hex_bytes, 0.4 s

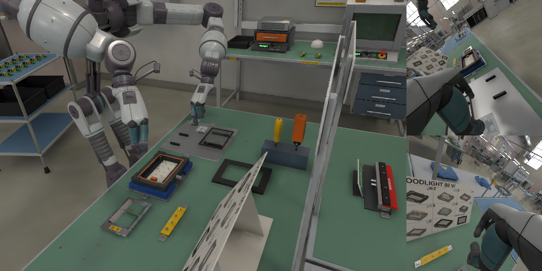R -188 443 691, 1 100 0, 25 -1 -97, 4, tips 25 41 133, 27 76 135, 9 54 93. L -42 656 1260, 0 100 -3, 33 3 94, 38, tips 21 -17 153, 21 -98 154, 9 -54 93. Base. Camera 1550, -2 51 86, 100 3 0

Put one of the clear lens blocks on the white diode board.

800800800800800800F7A8008008008008008008008008007F08F78F27F87F58D8ACF800800800800800800800800800800800800
